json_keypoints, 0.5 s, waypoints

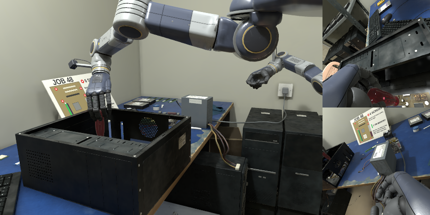R 501 -244 217, -61 62 -49, 78 59 -22, 7, tips 17 31 106, 18 63 108, 6 44 74, -10 40 66, -21 39 59. L 416 541 190, -1 -8 -100, 90 -44 3, 23, tips 16 -29 124, 22 -66 125, 4 -68 125, -13 -62 121, -28 -65 109. Base. Camera -416 692 411, 88 -41 -24, -42 -91 -2
{"right": {"points": [574.3, -319.4, 275.8, 490.6, -252.5, 220.1, 512.1, -236.4, 214.0], "thumb": [17.2, 31.0, 106.4], "index": [17.9, 63.4, 108.0], "middle": [6.2, 43.5, 74.2], "ring": [-9.6, 39.8, 65.8], "little": [-21.4, 39.0, 59.4]}, "left": {"points": [417.0, 551.0, 309.1, 434.7, 531.8, 190.1, 396.4, 550.6, 189.0], "thumb": [15.8, -29.3, 123.8], "index": [21.7, -66.3, 124.7], "middle": [4.3, -67.6, 125.0], "ring": [-12.9, -62.2, 121.4], "little": [-27.9, -65.0, 108.9]}, "base": [0.0, 0.0, 0.000]}

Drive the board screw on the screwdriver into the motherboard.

{"right": {"points": [573.3, -319.5, 276.2, 489.4, -252.8, 220.6, 511.3, -236.3, 214.4], "index": [17.2, 64.0, 107.9], "middle": [6.1, 43.7, 74.4], "ring": [-9.7, 39.9, 65.9], "little": [-21.2, 39.0, 59.4]}, "left": {"points": [416.5, 551.1, 304.5, 427.6, 535.1, 185.2, 402.5, 547.5, 184.5], "thumb": [20.5, -66.5, 106.7], "index": [20.0, -44.2, 116.6], "middle": [4.6, -51.5, 117.7], "ring": [-12.9, -62.6, 121.4], "little": [-27.8, -65.6, 108.9]}, "base": [-0.2, 0.0, 0.000]}
